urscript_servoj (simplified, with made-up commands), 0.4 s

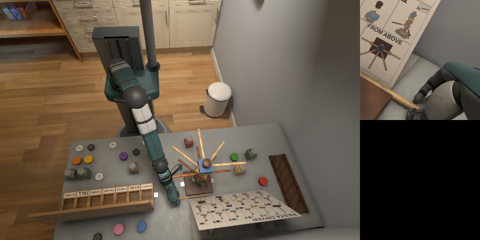R joints -21 62 90 -19 25, 678 274 17, 11 32 -94, 99 3 13, 8, tips 15 31 124, 15 63 126, 6 44 74. Torso joints 696. Base. Camera 841 231 1115, -51 7 -86, 9 100 3
servoj([-0.3751, 1.0768, 1.5646, -0.3295, 0.4397])
rq_move(235)
set_thumb([0.015, 0.031, 0.124])
set_index([0.015, 0.063, 0.126])
set_middle([0.006, 0.044, 0.074])
set_torso([0.696])
set_base([0.000, 0.000, 0.0000])

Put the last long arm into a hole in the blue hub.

servoj([-0.3785, 1.0876, 1.5532, -0.3261, 0.4418])
rq_move(232)
set_thumb([0.015, 0.029, 0.125])
set_middle([0.006, 0.043, 0.074])
set_base([0.000, 0.000, -0.0003])
